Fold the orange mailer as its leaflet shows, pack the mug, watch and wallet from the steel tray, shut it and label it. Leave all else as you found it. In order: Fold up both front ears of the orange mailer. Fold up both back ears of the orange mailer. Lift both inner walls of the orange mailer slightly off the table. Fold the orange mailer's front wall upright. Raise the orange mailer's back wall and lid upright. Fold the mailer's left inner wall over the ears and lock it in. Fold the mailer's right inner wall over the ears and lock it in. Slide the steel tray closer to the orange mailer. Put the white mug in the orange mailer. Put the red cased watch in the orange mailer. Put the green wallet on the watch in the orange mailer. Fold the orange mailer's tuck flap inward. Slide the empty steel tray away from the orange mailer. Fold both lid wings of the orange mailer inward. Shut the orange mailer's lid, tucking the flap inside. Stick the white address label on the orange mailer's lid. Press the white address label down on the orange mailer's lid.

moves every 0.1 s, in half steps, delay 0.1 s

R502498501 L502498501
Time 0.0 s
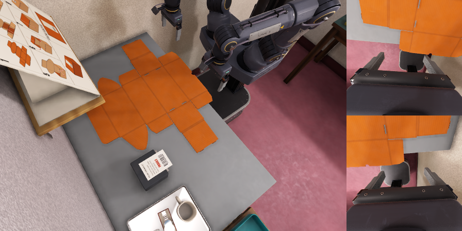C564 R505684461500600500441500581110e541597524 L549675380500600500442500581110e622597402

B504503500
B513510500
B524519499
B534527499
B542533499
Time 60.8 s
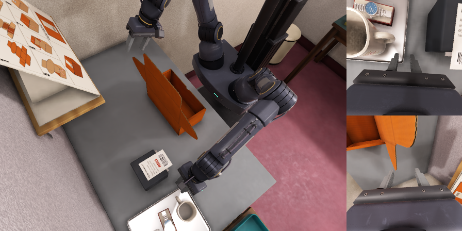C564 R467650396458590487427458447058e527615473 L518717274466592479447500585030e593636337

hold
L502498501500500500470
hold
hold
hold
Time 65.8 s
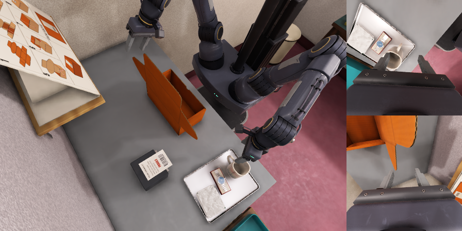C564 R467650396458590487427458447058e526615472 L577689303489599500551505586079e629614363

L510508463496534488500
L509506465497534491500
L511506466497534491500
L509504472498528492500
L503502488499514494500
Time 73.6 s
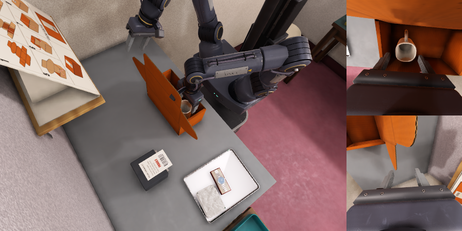C564 R467650396458590487427458447058e526615473 L525685356500600500442500582079e604614364

L540486452498534499500
L540498452498536499500
L540502452500538500500
L540502452500538500500
L537502452500536500500
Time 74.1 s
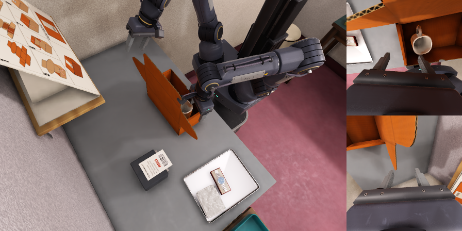C564 R467650396458590487427458447058e526615473 L535683343500600500471500596079e612614362

L535504451498536499500
L535506449498538499500
L533508447500538500500
L529510447500538500500
L524512446500536500500
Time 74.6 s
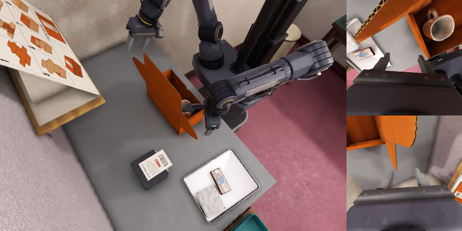C564 R467650396458590487427458447058e526615473 L544685329500600501505499600079e615615360

L522512445500536500500
L522512445497536501500
L522514445497538501479
L522512445500538500500
L521512447500536500500
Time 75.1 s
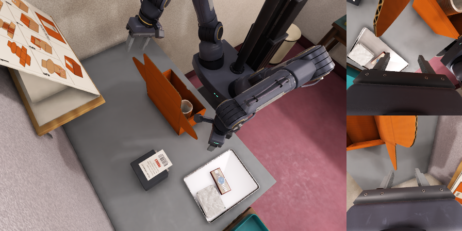C564 R467650396458590487427458447058e526615473 L550688314500600500539500592079e615617355

L522514445500536500500
L522514445498538499500
L522514445498538499500
L521512444499538502500
L521514444499538502500
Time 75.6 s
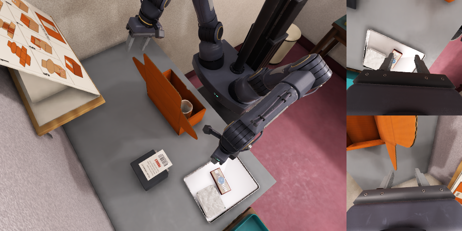C564 R467650396458590487427458447058e526615473 L556692299500600500568499573058e613620349

L521518447500538500500
L520524453500536500500
L515538464499534502500
L510556478497532501500
L506550492498522499500
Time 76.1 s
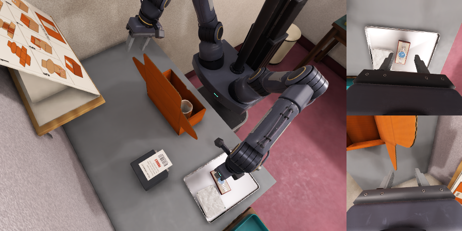C564 R468650396458590487427458447058e526615473 L560701286500600500588500547058e612625342

L503526499
hold
hold
hold
L501518498
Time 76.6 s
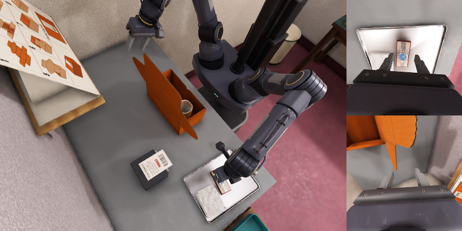C564 R468650396458590487427458447058e526615473 L561706285500600500591500541058e611626341

L505538496
L504548498
L503542499
L502526501
hold
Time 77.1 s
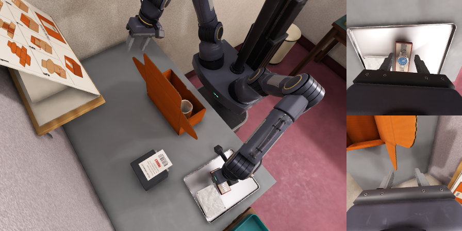C564 R467650396458590487427458447058e526615473 L561716284500600500591500541058e610629338

L501498503
L501496503500500500493
hold
L501498503
hold
hold
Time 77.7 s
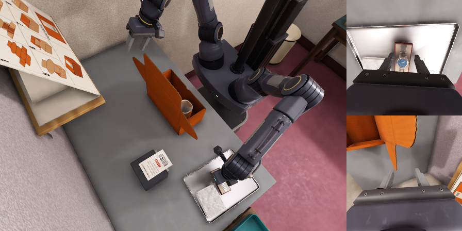C564 R468650396458590487427458447058e526615473 L561716284500600500591500541051e610629339

L502498501500500500493
hold
L501498503500500500493
hold
hold
L501492503
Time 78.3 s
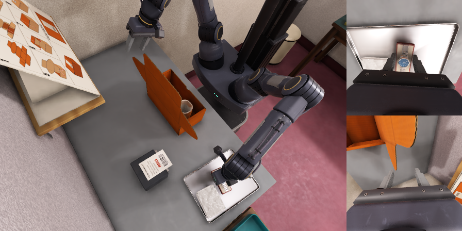C564 R468650396458590487427458447058e526615473 L561716284500600500591500541046e610629339

L501456503500494500500
L497420508499488502500
L490414525499478502500
L484430545500466500500
L479450560500462500500
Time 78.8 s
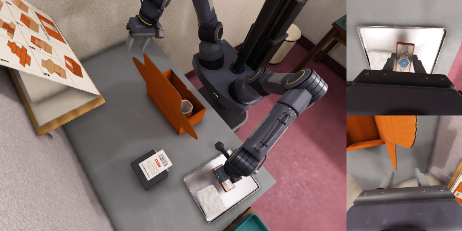C564 R468650396458590487427458447058e526615473 L560702288499600500586501552046e612623345

L475462570500462500500
L475470573501462498500
L474470574501462498500
L472470573500462500500
L474472571500462500500
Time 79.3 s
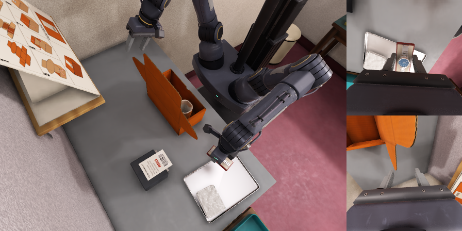C564 R467650396458590487427458447058e526615472 L553693306501600500562500579046e614618354

L475472573502462501500
L475470573502462501500
L472470573500462500500
L471472572500462500500
L466478571500462500500
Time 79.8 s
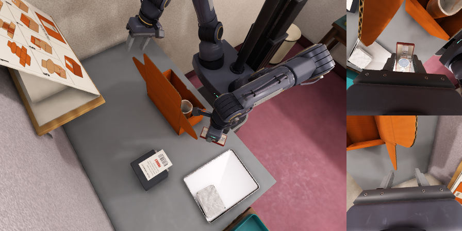C564 R467650396458590487427458447058e526615472 L546685326500600500530500595046e616615360

L463482569500462500500
L457488567500462500500
L452494564502462501500
L446498562502462501500
L447500561500462500500
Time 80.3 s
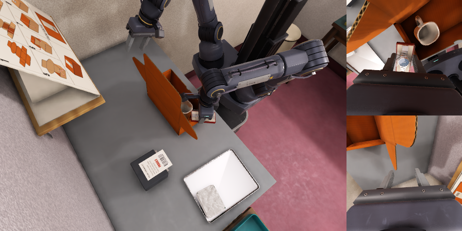C564 R467650396458590487427458447058e526615472 L534682343500600500495500600046e609614362

L447500561500462500500
L447498561500462500500
L447500561500462500500
L447500561499462502500
L446500562501462503500
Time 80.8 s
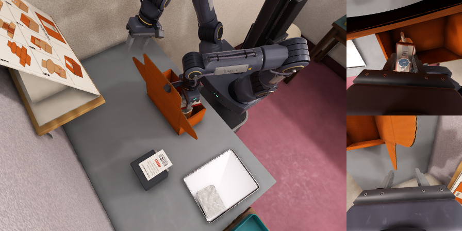C564 R467650396458590487427458447058e526615472 L519683360501600500461500592046e595616366

L446500562502464501500
L440500568500474500500
L437500568500488500500
L459500547
L487500520500498500500
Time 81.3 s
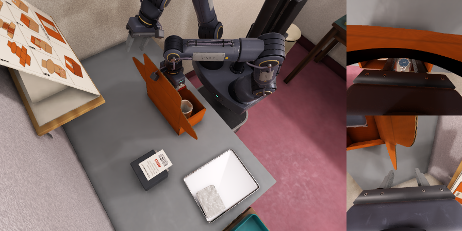C564 R467650396458590487427458447058e526615473 L503683377501600500441500581046e581619373

hold
hold
hold
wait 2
L504498498
hold
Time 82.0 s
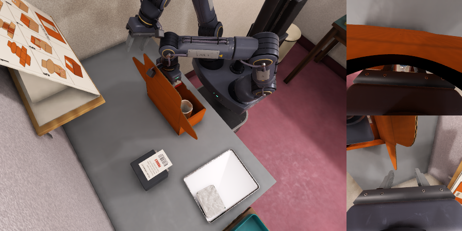C564 R467650396458590487427458447058e526615473 L503683378501600500440500580046e581619373

hold
hold
L502526501
L503556499
L503570499
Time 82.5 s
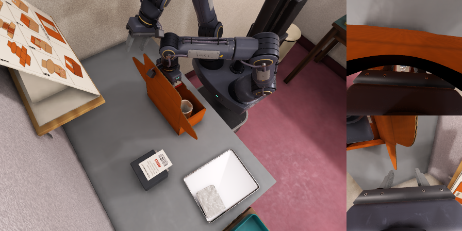C564 R467650396458590487427458447058e526615473 L503688378501600500440501580046e580620372

L503566499e490510486
L503566499
L503568499
L504566501
L504562501
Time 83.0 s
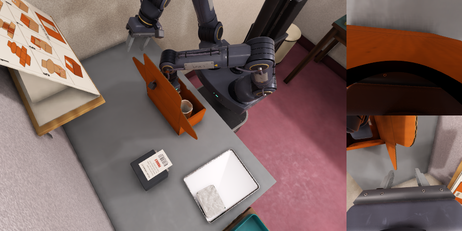C564 R467650396458590487427458447058e526615473 L503706377501600500441501580046e576623370

L502550501
L502534501502502501512
hold
L503504499
L503504499
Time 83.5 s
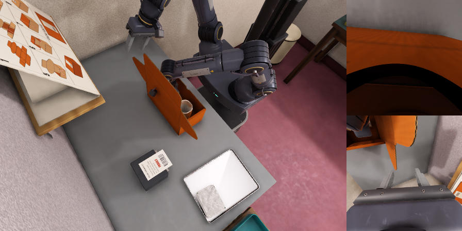C564 R467650396458590487427458447058e526614473 L503716378501600501441500581053e574625369

L503492499499500502500
L502452501
L502412501
L502390501
L503392499
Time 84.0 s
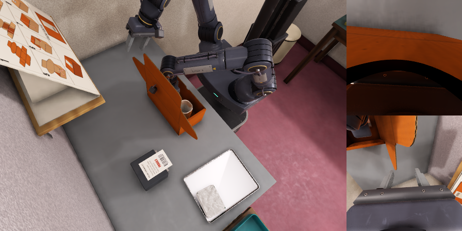C564 R467650396458590487427458447058e526614473 L503704377500600500441500581058e579621370

L513400487
L528408473498504499500
L546440454500516500500
L559476438500530500500
L564496430500536500500
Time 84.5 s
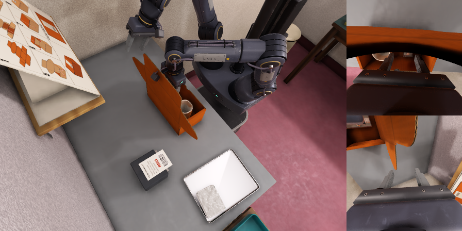C564 R467650396458590487427458447058e526615473 L510683370500600500448500585058e590617367

L567500429500536500500
L566500431498536499500
L566500431498536499500
L565500428500538500500
L565502428500538500500
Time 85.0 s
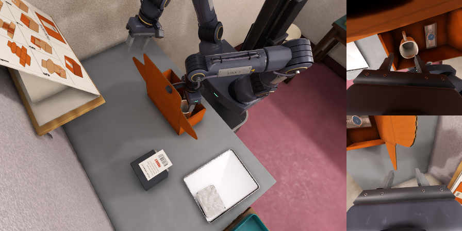C564 R467650396458590487427458447058e526615473 L528683351500600500480500598058e606615362

L566502427498538499500
L560502425498538499500
L549506420500536500500
L535510415500536500500
L524512410498538499500
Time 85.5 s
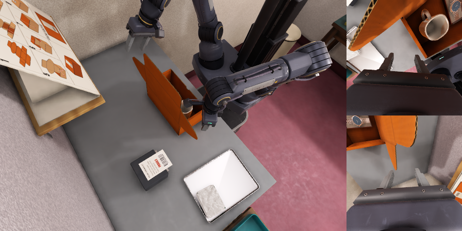C564 R467650396458590487427458447058e526615473 L543684329500600500514500599058e614615359

L515516409498538499540
L512518407500536500540
L511516409500536500540
L511516409497538501540
L511516409497538501500
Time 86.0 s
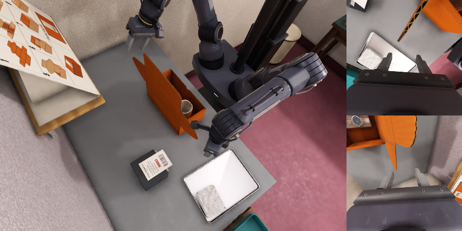C564 R467650396458590487427458447058e526615473 L546689304500600501547499588080e608621349

L511516409500536500500
L511518409500536500500
L511518409499536502500
L511516409497538501500
L510518410497538501500
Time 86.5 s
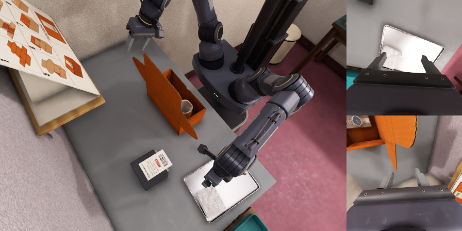C564 R467650396458590487427458447058e526614473 L549694279500600501574500567098e601634335

L509526415498536499500
L506550437500530500500
L505570460499524502500
L502550482
hold
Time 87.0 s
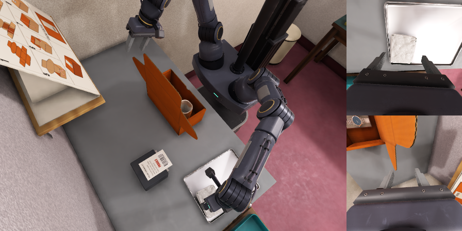C564 R467650396458590487427458447058e527614473 L551707261500600501590500544099e595648326

hold
hold
hold
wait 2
L499496504
hold
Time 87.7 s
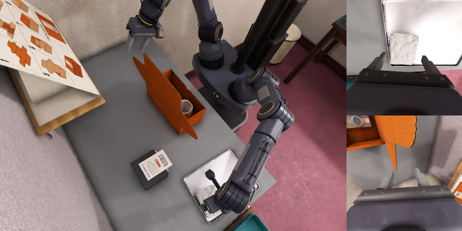C564 R468650396458590487427458447058e527614473 L550707261500600500590500544099e595648326

L499498504
hold
hold
L501516503
L499534504
L501544503
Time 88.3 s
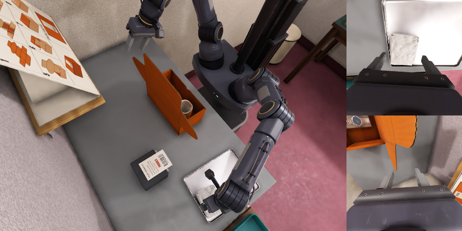C564 R468650396458590487427458447058e526614473 L550710262500600500590500544099e596648326

L501540503
L501526503
hold
hold
L501498503500502500460
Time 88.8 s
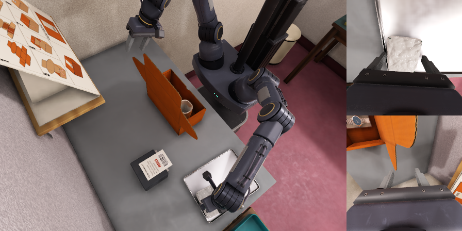C564 R468650396458590487427458447058e526614473 L550717262500600500590500544099e596649325

L501498503500502500460
L501498503500500500460
hold
L502498501500500500460
L502498501500500500490
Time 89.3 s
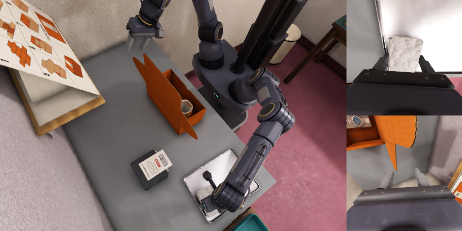C564 R468650396458590487427458447058e526614473 L550717262500600500590500544075e596649325

L501490503500500500490
L499454504500496500490
L499416512498490499490
L497414537498478499490
L495432564500468500500
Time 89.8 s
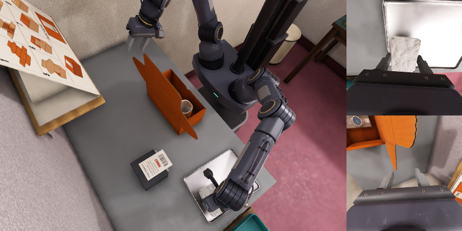C564 R468650396458590487427458447058e527614473 L549704265500600500586500551070e596643328

L493454582500464500500
L491466588500462500500
L490472594502462501500
L491472595502462501500
L492472594500462500500
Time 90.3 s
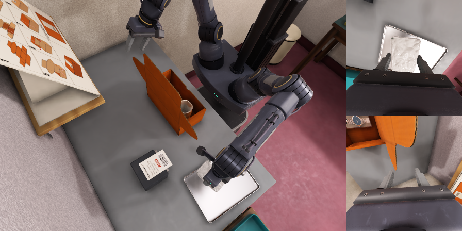C564 R467650396458590487427458447058e526615473 L547694288500600500563500578070e604627342

L493472592501462498500
L491474593503462499500
L490472594502462501500
L491472593500462500500
L492474591500462500500
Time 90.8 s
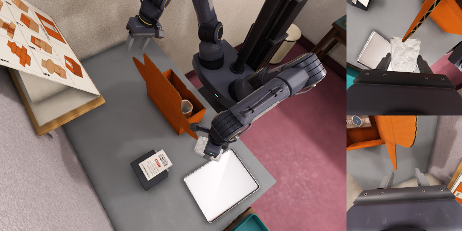C564 R467650396458590487427458447058e526615473 L545687313500600500532500595070e611618354

L490476590500462500500
L487476590502462501500
L477480588503462499500
L463486586501462498500
L452492581500462500500
